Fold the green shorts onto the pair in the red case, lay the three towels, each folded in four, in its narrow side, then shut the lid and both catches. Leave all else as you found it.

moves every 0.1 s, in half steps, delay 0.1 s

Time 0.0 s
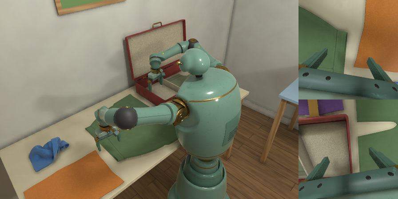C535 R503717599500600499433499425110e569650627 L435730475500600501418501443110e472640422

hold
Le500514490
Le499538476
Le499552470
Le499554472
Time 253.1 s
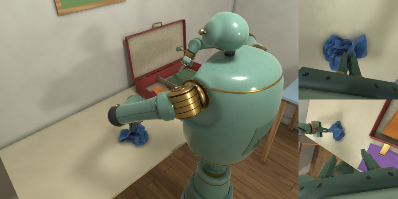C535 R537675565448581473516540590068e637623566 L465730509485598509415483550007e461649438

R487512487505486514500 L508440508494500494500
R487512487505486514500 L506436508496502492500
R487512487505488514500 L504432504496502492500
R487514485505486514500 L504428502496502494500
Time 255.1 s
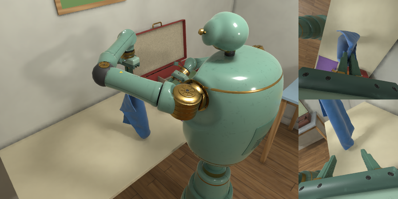C535 R521690550429552453451510587068e630644562 L469643510498600502422497563006e454599439

R491510490503490510500 L504430496498502498500
R490508492503490510500 L502436496498502498500
R490508492504492508500 L502440498498502498500
R492506492504494508500 L502446498498502498500
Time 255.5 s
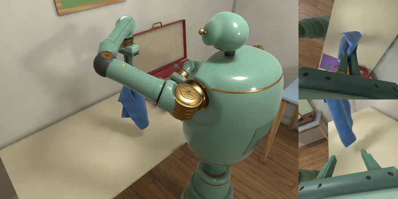C535 R519692548428547449444504583068e627648560 L470628509499600501423499564006e457590439

R494504494504494506500 L502454498
R498504496502496504500 L502472498500502500500
hold
hold
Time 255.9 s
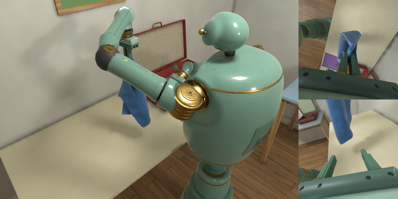C535 R518693547428545447441500581068e626650559 L470620509500600500424500565006e460584439

hold
hold
hold
hold
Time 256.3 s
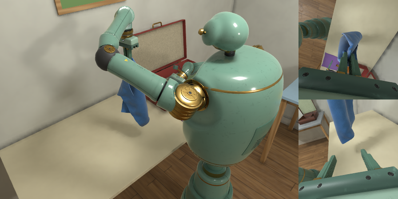C535 R518693547428545447441500581068e626650559 L470620509500600500424500565006e460584439

hold
hold
hold
hold
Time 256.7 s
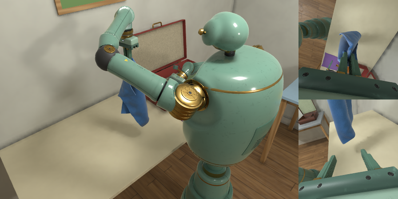C535 R518693547428545447441500581068e626650559 L470620509500600500424500565006e460584439

hold
hold
hold
hold
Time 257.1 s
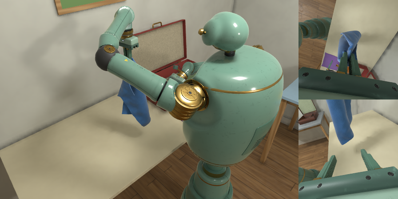C535 R518693547428545447441500581068e626650559 L470620509500600500424500565006e460584439

hold
hold
hold
hold
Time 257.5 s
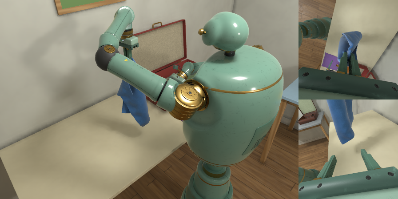C535 R518693547428545447441500581068e626650559 L470620509500600500424500565006e460584439

hold
hold
hold
hold
